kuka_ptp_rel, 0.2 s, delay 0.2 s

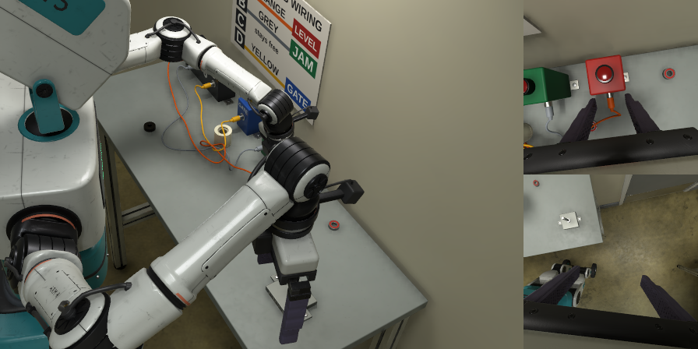R joints 157 55 -126 85 -57 115 -154, 384 -386 1273, 0 0 -100, 0 -100 0, 128. L joints 87 30 -96 82 -105 78 -107, 585 175 918, 23 8 -97, 32 -95 0, 60. Torso joints 400. Base. Camera 181 -892 2062, 21 67 -71, 97 -22 8

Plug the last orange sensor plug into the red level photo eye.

L: PTP_REL {A1 1.75, A2 0.55, A3 0.82, A4 1.27, A5 1.21, A6 1.95, A7 0.09}
